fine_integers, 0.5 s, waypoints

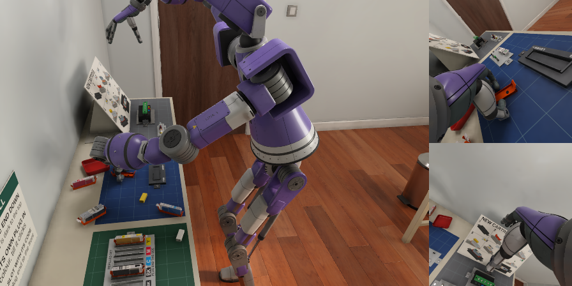R 480 -369 428, 0 0 -100, 100 0 0, 96, tips 15 -12 123, 21 106 124, 4 106 125, -13 107 122. L 510 -33 -1, -1 -4 -100, 23 97 -4, 17, tips 17 -25 107, 17 -69 107, 6 -43 74, -10 -40 66. Base. Camera 360 1001 773, -16 -84 -52, -98 17 4
47953,-36883,42846,22204,22211,27,9600,1493,-1203,12306,2112,10564,12424,394,10633,12532,-1256,10668,12163,50969,-3312,-123,-3583,-31179,565,1676,1737,-2458,10658,1731,-6934,10722,610,-4333,7430,-985,-4021,6581,0,0,0

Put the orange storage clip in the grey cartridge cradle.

47954,-36883,42836,22205,22212,26,9600,1492,-1200,12307,2112,10562,12425,393,10631,12533,-1256,10666,12164,50963,-3288,-138,-3582,-31188,550,840,1737,-2958,10658,1780,-6198,10809,609,-4337,7396,-987,-4062,6596,-3,7,0
